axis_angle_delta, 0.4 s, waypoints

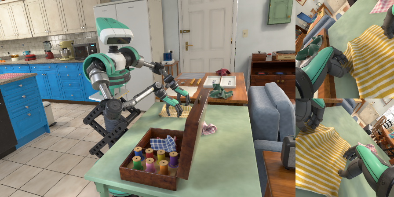R 476 -47 15, 1 0 -100, 99 10 1, 48, tips 15 15 124, 21 78 125, 4 79 125, -12 79 122, -28 81 110. L 503 128 15, 1 1 -100, -100 0 -1, 16, tips 15 -32 124, 21 -62 125, 4 -62 125, -12 -62 121, -27 -64 109. Base. Camera 812 -1269 564, -37 87 -32, 93 36 -9

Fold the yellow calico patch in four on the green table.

right position: 0.0 0.0 -0.3; rotation: -0.33 0.94 0.05 0.4; gripper: 4.8; thumb: 0.0 0.0 0.0; middle: 0.0 0.0 0.0; ring: 0.0 0.0 0.0; little: 0.0 0.1 0.0
left position: 0.0 0.0 -0.3; rotation: -0.05 0.99 -0.13 0.6; gripper: 0.1; thumb: 0.1 -1.0 -0.2; index: -0.1 0.5 -0.1; middle: 0.0 0.3 -0.1; ring: 0.0 0.6 0.0; little: 0.0 0.6 0.0
base: 0.0 0.0 0.0
